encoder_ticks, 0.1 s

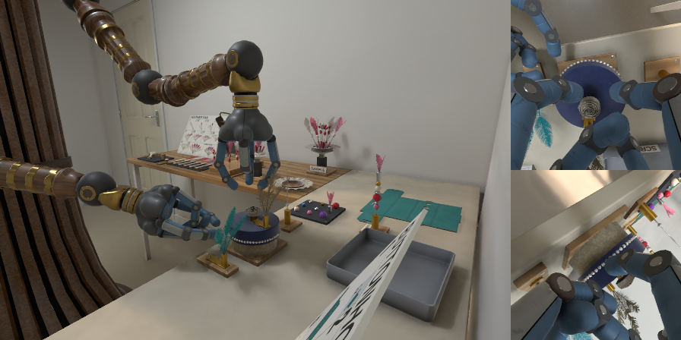R joints 24 8 -57 74 4 -10 3, 735 97 61, 79 48 -37, 32 20 93, 0, tips 0 17 153, 28 0 179, 0 -24 112, -28 0 179. L joints 2 38 -14 64 9 -101 -53, 797 171 160, -1 0 -100, -44 90 1, 0, tips 0 35 179, 33 0 179, 0 24 133, -33 0 179. Torso joints 538. Base. Camera 1144 -373 356, -50 83 -25, 86 51 -3
2316,2135,1402,2887,2092,1936,2077,0,0,17,153,28,0,179,0,-24,112,-28,0,179,2071,2484,1886,2771,2148,894,1444,0,0,35,179,33,0,179,0,24,133,-33,0,179,538,0,0,2048

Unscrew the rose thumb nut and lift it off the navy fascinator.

2311,2134,1407,2888,2088,1936,2079,0,0,20,149,28,0,179,0,-26,113,-28,0,179,2062,2508,1870,2718,2163,936,1377,0,0,35,178,33,0,179,0,24,133,-33,0,179,538,0,0,2048
